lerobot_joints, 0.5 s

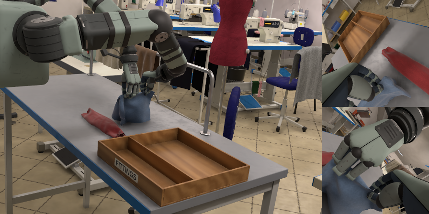R joints 104 15 35 72 -24 -37 -80, 550 18 938, 0 34 -94, -1 94 34, 1, tips 13 35 103, 17 48 105, 3 48 105, -11 44 102. L joints 127 1 34 96 13 -30 -78, 463 20 937, 0 34 -94, 1 94 34, 0, tips 14 -36 102, 17 -49 104, 4 -49 104, -11 -45 103. Torso joints 749. Base. Camera -320 -1207 1354, 59 75 -30, 80 -59 9
{"right_j1.pos": 103.9, "right_j2.pos": 14.8, "right_j3.pos": 35.3, "right_j4.pos": 71.8, "right_j5.pos": -24.0, "right_j6.pos": -36.9, "right_j7.pos": -79.8, "right_grip.pos": 1, "right_thumb_x.pos": 13.4, "right_thumb_y.pos": 34.7, "right_thumb_z.pos": 102.9, "right_index_x.pos": 17.2, "right_index_y.pos": 47.7, "right_index_z.pos": 105.1, "right_middle_x.pos": 3.2, "right_middle_y.pos": 48.0, "right_middle_z.pos": 104.7, "right_ring_x.pos": -10.5, "right_ring_y.pos": 43.7, "right_ring_z.pos": 102.2, "left_j1.pos": 126.7, "left_j2.pos": 1.4, "left_j3.pos": 34.3, "left_j4.pos": 96.1, "left_j5.pos": 13.1, "left_j6.pos": -29.5, "left_j7.pos": -77.6, "left_grip.pos": 0, "left_thumb_x.pos": 13.7, "left_thumb_y.pos": -36.4, "left_thumb_z.pos": 102.3, "left_index_x.pos": 16.9, "left_index_y.pos": -48.6, "left_index_z.pos": 104.1, "left_middle_x.pos": 3.7, "left_middle_y.pos": -49.1, "left_middle_z.pos": 104.1, "left_ring_x.pos": -10.9, "left_ring_y.pos": -45.5, "left_ring_z.pos": 102.5, "t1.pos": 748.5, "forward.pos": 0.0, "left.pos": 0.0, "turn_left.pos": 0.0}

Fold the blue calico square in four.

{"right_j1.pos": 102.1, "right_j2.pos": 17.8, "right_j3.pos": 33.2, "right_j4.pos": 71.2, "right_j5.pos": -26.1, "right_j6.pos": -38.8, "right_j7.pos": -82.1, "right_grip.pos": 0, "right_thumb_x.pos": 14.2, "right_thumb_y.pos": 43.7, "right_thumb_z.pos": 99.1, "right_index_x.pos": 16.9, "right_index_y.pos": 40.7, "right_index_z.pos": 102.7, "right_middle_x.pos": 3.3, "right_middle_y.pos": 45.3, "right_middle_z.pos": 103.5, "right_ring_x.pos": -10.4, "right_ring_y.pos": 43.2, "right_ring_z.pos": 102.1, "left_j1.pos": 123.1, "left_j2.pos": -3.5, "left_j3.pos": 35.8, "left_j4.pos": 92.0, "left_j5.pos": 13.5, "left_j6.pos": -28.6, "left_j7.pos": -75.0, "left_grip.pos": 1, "left_thumb_x.pos": 13.9, "left_thumb_y.pos": -43.6, "left_thumb_z.pos": 99.5, "left_index_x.pos": 16.9, "left_index_y.pos": -43.6, "left_index_z.pos": 102.4, "left_middle_x.pos": 3.7, "left_middle_y.pos": -47.6, "left_middle_z.pos": 104.0, "left_ring_x.pos": -10.8, "left_ring_y.pos": -45.2, "left_ring_z.pos": 102.4, "t1.pos": 748.5, "forward.pos": -0.1, "left.pos": 0.0, "turn_left.pos": 0.0}
